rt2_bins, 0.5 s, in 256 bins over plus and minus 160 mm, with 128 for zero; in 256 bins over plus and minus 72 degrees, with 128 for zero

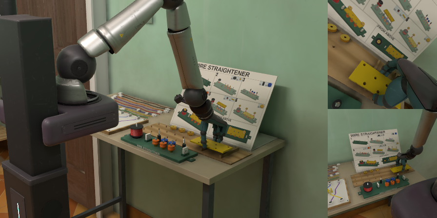R 538 -127 35, 0 1 -100, 100 2 0, 52, tips 16 14 124, 23 81 125, 6 81 125, -10 40 59, -21 40 54. Base. Camera -634 -1068 632, 67 68 -30, 71 -70 0

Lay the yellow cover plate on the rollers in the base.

0 79 194 148 127 129 127 156 128 128 128 128 128 128 128 128 128 128 128 127 128 129 127 128 128 128
